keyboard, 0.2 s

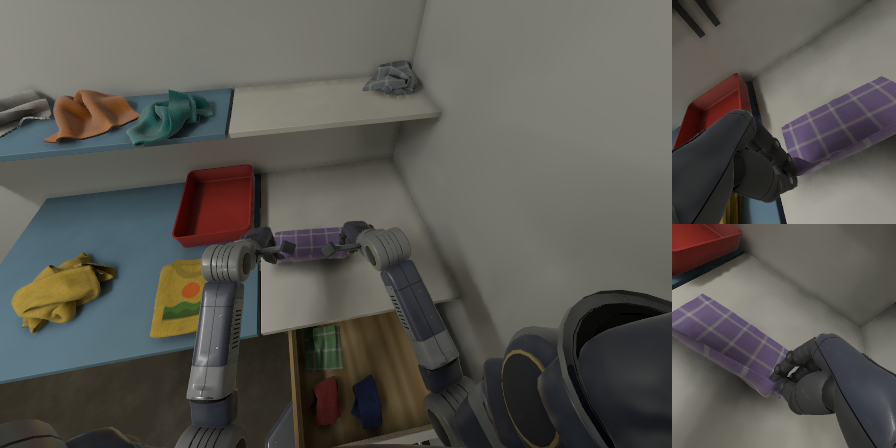R 29 595 371, -15 99 5, -16 -7 98, 0, tips 16 55 119, 26 56 126, 3 52 125, -13 48 121, -27 50 109. L -168 593 357, 14 98 10, 16 8 -98, 0, tips 11 -30 126, 20 -38 121, 4 -41 120, -13 -46 122, -28 -49 109. Base. Head -10 52. Camera 1440, 0 79 61, 100 0 0

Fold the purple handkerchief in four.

R> d2 f3 s12 L> d2 f2 s13 q1
